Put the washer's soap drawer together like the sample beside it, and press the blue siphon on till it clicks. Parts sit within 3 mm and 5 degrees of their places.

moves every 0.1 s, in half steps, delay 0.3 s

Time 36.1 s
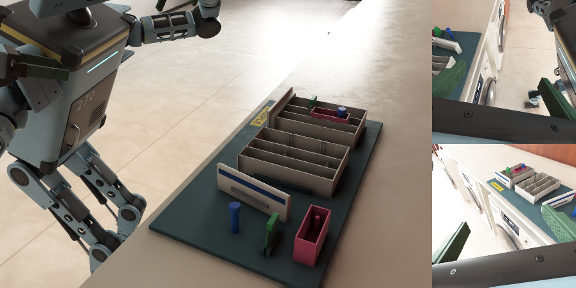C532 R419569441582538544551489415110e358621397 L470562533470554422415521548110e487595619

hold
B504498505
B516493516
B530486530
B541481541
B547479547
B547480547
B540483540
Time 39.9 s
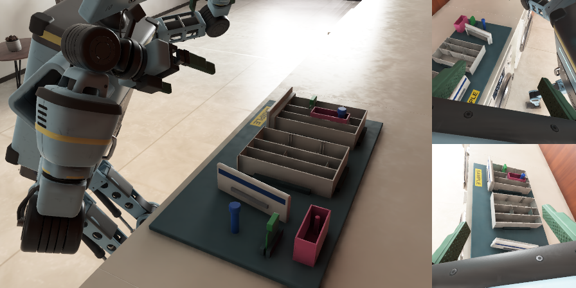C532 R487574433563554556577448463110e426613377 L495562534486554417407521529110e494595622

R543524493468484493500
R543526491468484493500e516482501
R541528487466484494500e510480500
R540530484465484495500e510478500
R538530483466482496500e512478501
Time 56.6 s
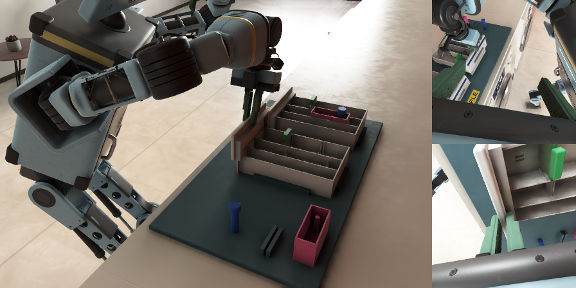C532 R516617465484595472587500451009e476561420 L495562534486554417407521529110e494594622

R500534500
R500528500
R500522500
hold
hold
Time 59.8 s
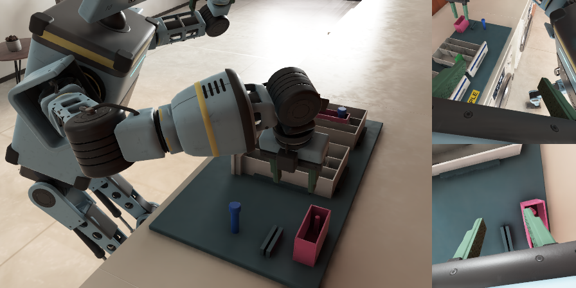C532 R535617394514595527588500453058e452579387 L495562534487554417407521529110e494595622

R509508472504500498500
R506508487
R503506495
hold
hold
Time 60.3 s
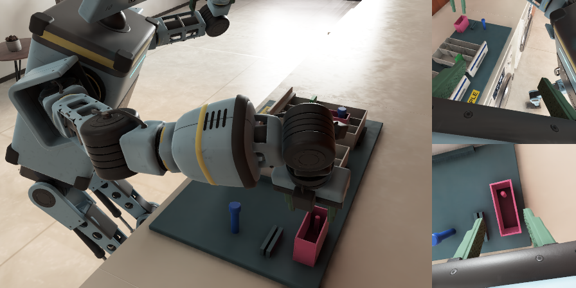C532 R538619383517593533588500453058e457581389 L495562534486554417407521529110e494595622

R503516507
R507534512
R507540515499500502500
R505538513
R505530511
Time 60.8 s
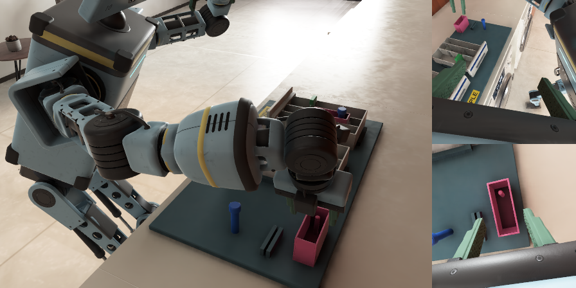C532 R539622384517593533588500453058e457583389 L495562534486554417407521529110e494595622

R503522507
hold
hold
R500500500
hold
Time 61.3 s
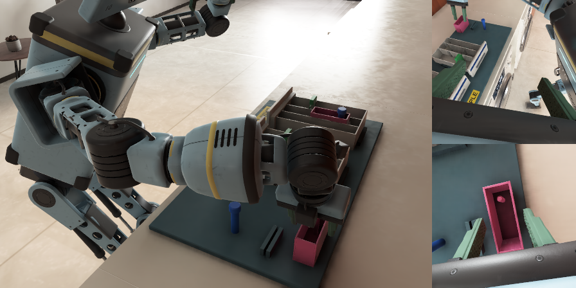C532 R540630386517593532588501453058e457586388 L495562534486554417407521529110e494595622

R500500500500502500477
hold
hold
hold
R500496500
R499478502e502484504 Le500500500
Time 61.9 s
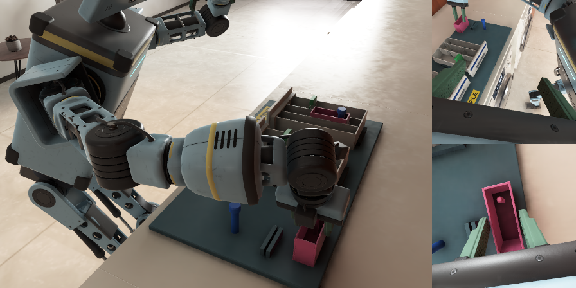C532 R540630386517593532588500452039e456586388 L495562534486554417407521529110e494595622

R500456507500504500500
R505434528501524503500
R508428552502546504500
R509442569503558502500
R509464579503566502500
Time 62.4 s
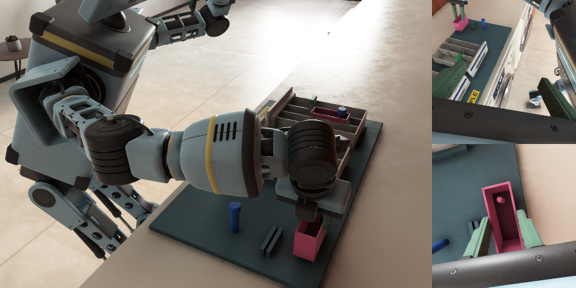C532 R540622389519593531584501446039e456581389 L495562534486554417407521529110e494595622

R509482579505570503500
R510492577505570503500e495478504
R510496574504570501500e503474509
R509498576504568501500e513474516
R509500576506570502500e524470526
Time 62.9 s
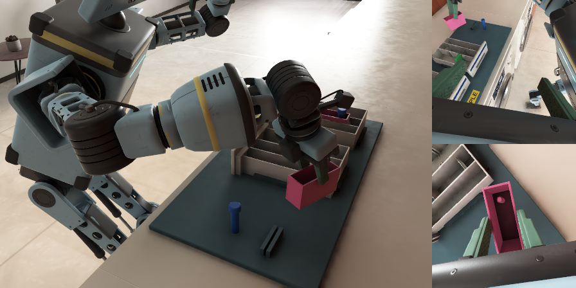C532 R543612407531593519543504410039e451575387 L495562534486554417407521529110e494595622

R507502578506568502500
R507504578504562501500
R507504575503556499500
R505508564503544499500
R503510553503530499500
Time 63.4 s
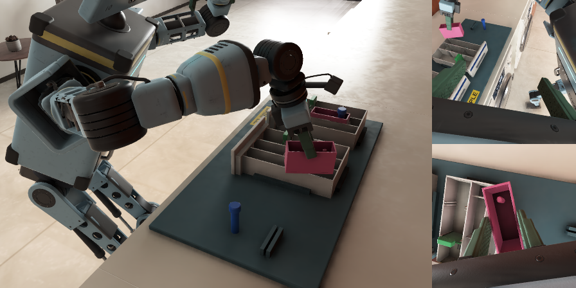C532 R546612429537593500480508402039e458567395 L495562534486554417407521529110e494595622

R502510533503516499500
R502508518
R500506507500502500500
hold
R500500500
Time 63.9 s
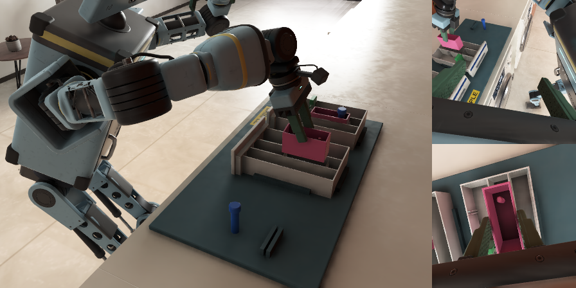C532 R547615443536593490452509413039e465564403 L495562534486554417407521529110e494595622

hold
hold
R503504499501500498500
R504508501501502498500
R503510499
R500508500
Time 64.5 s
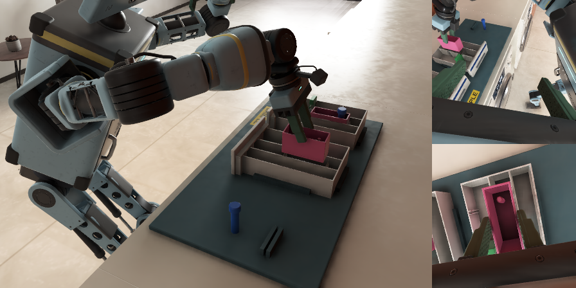C532 R547616443537593490451510413039e465565403 L495562534486554417407521529110e494595622

R498506499
R498504496
R499506497497500501500
R500506500496500502500
R501508506488500507500
